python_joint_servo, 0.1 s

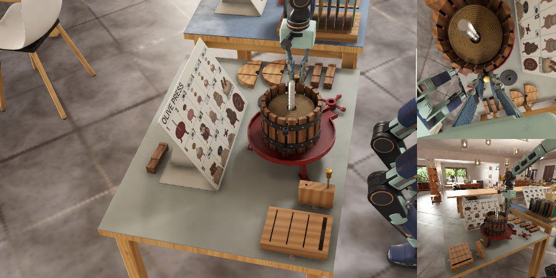R joints -35 22 -13 105 6 53 -70, 455 193 231, 0 0 -100, 100 0 0, 16. Torso joints 317. Base. Camera 270 1527 1274, 25 -68 -69, -96 -26 -9
arm.servo_j([-0.608, 0.390, -0.220, 1.832, 0.100, 0.930, -1.223])
arm.gripper.move(0.016)
torso.move(0.317)
base.move(0.000, 0.000, 0.000)

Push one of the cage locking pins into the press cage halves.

arm.gripper.move(0.034)
